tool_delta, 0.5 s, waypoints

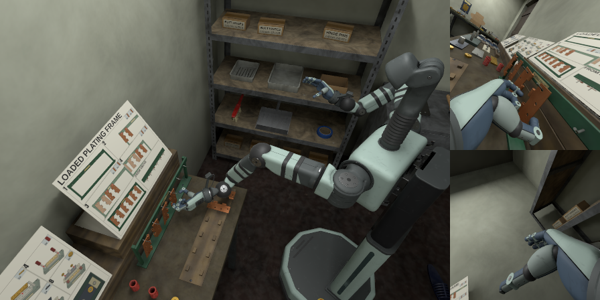R 388 768 1116, -92 -17 -35, -27 -37 89, 81, tips 13 -10 103, 18 89 104, 3 90 105, -11 90 102. L -210 1003 676, -95 7 31, 30 -3 95, 32, tips 13 -8 91, 13 -70 92, 5 -36 62, -8 -34 55. Base. Camera 1103, 0 73 69, 100 1 0

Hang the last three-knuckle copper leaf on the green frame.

R500500500500500500500 L497519445467435539501t500501501i500500500m500500500r500500500 B500500500
